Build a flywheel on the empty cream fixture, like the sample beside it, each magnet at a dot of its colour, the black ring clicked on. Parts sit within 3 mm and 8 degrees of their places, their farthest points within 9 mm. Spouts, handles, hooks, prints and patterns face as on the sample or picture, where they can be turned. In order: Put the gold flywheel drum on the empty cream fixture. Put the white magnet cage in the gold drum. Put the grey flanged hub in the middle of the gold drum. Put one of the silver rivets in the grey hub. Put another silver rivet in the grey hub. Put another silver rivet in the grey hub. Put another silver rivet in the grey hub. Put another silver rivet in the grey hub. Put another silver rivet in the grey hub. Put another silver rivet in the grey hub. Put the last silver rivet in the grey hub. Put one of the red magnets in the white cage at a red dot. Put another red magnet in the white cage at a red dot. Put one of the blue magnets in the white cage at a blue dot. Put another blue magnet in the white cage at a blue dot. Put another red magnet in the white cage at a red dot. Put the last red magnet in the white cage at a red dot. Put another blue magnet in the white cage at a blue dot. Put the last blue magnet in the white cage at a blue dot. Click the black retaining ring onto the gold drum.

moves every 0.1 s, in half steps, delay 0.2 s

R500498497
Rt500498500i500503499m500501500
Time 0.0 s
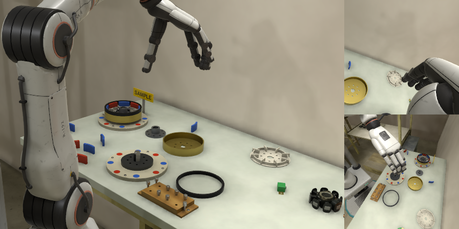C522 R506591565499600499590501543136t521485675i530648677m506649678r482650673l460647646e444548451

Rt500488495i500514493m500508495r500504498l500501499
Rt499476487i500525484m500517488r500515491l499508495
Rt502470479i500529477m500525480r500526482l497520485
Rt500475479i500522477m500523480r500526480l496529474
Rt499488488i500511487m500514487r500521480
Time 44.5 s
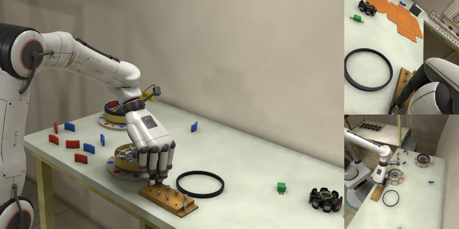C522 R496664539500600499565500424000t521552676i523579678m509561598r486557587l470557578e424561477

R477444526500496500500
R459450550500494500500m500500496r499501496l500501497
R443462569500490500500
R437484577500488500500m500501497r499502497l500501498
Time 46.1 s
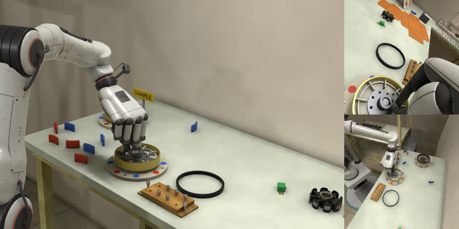C522 R475657565500600499573500432000t521552676i523579678m509564590r486560580l469560572e421564488

R501504499
R501504499
R500506497
hold
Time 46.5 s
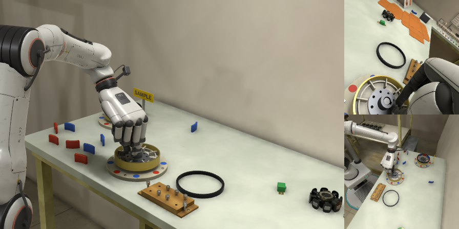C522 R476658565500600499573500432000t521552676i523579678m509564590r486560580l469560572e421564488

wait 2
Rt501506498i501494498
R499498499500498500500t500499500i500499500
Ri500501500
Rt500499500i500502500
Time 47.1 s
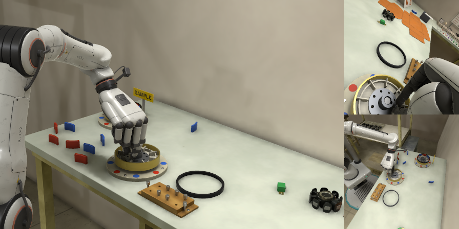C522 R476659564500600499573500432000t521552676i523579678m509564590r486560580l469560572e422564488

Rt500499500i500502500
R500496497t500498500i499503500
R500484497t500497500i499503500
R502472493t500498500m500498504r500499502l501498503
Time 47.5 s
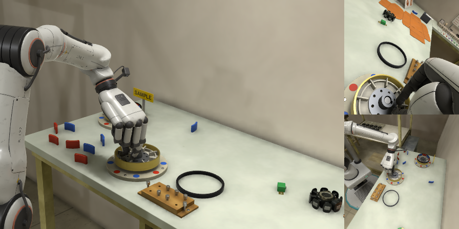C522 R475659565500600499574500432001t521550677i523581678m509564590r486560580l469560572e421564488

R510468475500502500500i500502500m500499505r500499505l500498504
R519472452500506500500i500502500m499498510r500496507l501497508
R529482424500508500500m499500507r500498509l500499505
R536492404500510500500m500501506l501500504
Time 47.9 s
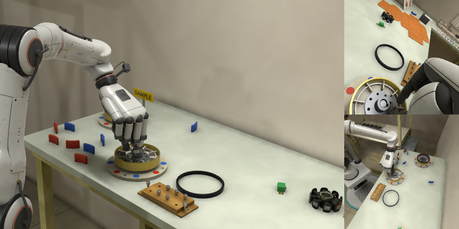C522 R476655562500600499573500432004t521548677i522584678m510563593r486559582l469558575e421563485

R537506400500512500500m500500503r500501505l501500502
R536518404499510499500m500500503r500500503l501500502
R530528425497508500500m500500503l500500502
R522532446497506500500m500500503l500500502
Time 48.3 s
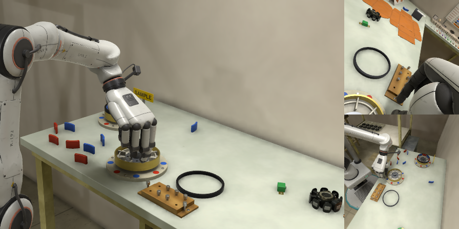C522 R483653544499600500568501427005t521548677i522586678m509563601r486557591l469557581e419560473

R512528471r500500501
R504518486499502499500l501499501
R500508494l501499501
hold
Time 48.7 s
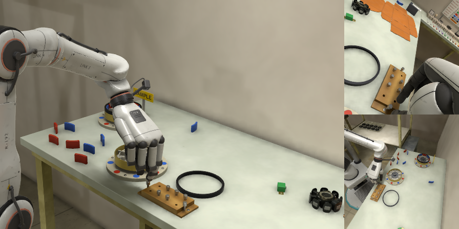C522 R488659532499600500565501424005t521548677i522586678m509562605r486557593l469556583e418559468

hold
hold
R505502503
R509508508
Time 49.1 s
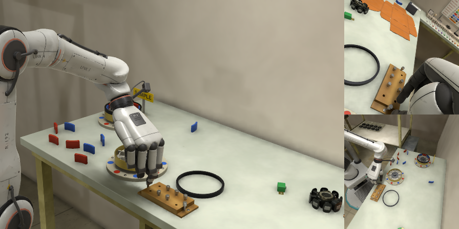C522 R488660532499600499565500424005t521548677i522586678m509562605r486557594l470556584e418559468

R509514508
R507518505t501503500i500497500
R503518500t500505500i500495500
R501514499t500505500i500495500
